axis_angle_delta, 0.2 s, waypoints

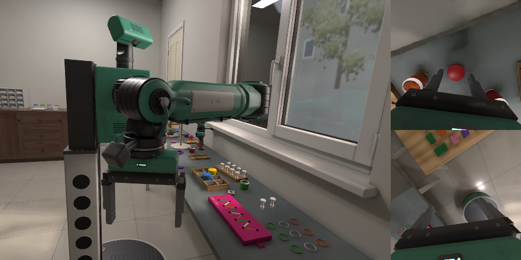R 79 -682 263, 1 -1 -100, -95 32 -1, 110. L 663 588 31, 8 -4 -100, -48 -88 0, 62. Base. Camera 42 -1041 494, 32 93 -19, 95 -31 6

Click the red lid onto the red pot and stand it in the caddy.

right position: 0.0 0.0 0.0
left position: 0.0 0.0 -1.5; rotation: 0.31 -0.93 0.19 0.1
base: 0.0 0.0 0.0
